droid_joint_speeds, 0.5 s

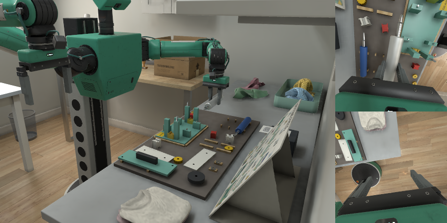R joints 24 121 -17 106 119 -92 5, 379 -580 334, 0 0 -100, 0 -100 0, 110. L joints 91 33 -88 100 91 -93 -23, 584 123 149, 1 1 -100, -100 0 -1, 31. Torso joints 555. Base. Camera 998 -1008 546, -48 80 -36, 86 51 1

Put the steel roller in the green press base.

[0.00, 0.00, -0.01, 0.01, -0.01, 0.01, 0.01, 0.00, 0.04, -0.40, 0.06, 0.25, 0.10, -0.02, 0.65, 1.00, 0.006, 0.000, 0.000, 0.000]
